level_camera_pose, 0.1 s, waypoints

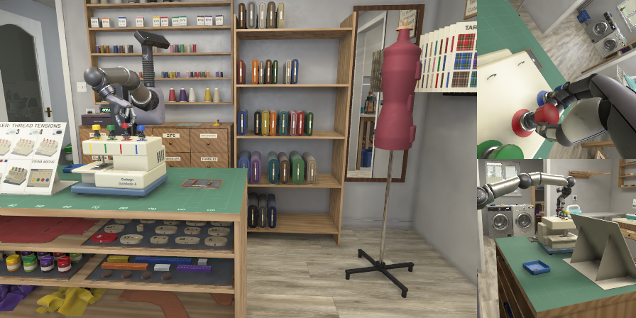R -435 121 1212, 0 100 0, 100 0 1, 20, tips 13 22 105, 20 56 105, 6 55 105, -9 36 47. Base. Camera 388, 0 21 98, 100 0 0
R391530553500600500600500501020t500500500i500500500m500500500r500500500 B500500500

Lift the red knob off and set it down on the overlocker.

R391530553500600500600500501004t502515496i499492498m500494498
